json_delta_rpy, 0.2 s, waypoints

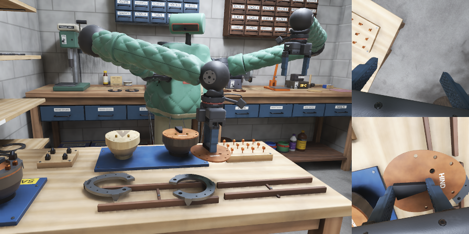R 870 -344 935, 0 0 -100, 96 -28 0, 53. L 734 147 1141, 0 0 -100, 0 100 0, 110. Base. Camera 1479 -758 1198, -87 42 -24, 43 90 2

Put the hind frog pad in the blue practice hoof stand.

{"right": {"position": {"x": -52.1, "y": -86.0, "z": 20.0}, "rotation": {"roll": 0.2, "pitch": -0.3, "yaw": 0.0}, "grip": 0.42}, "base": {"forward": -0.1, "left": 0.0, "turn_left": 0.0}}
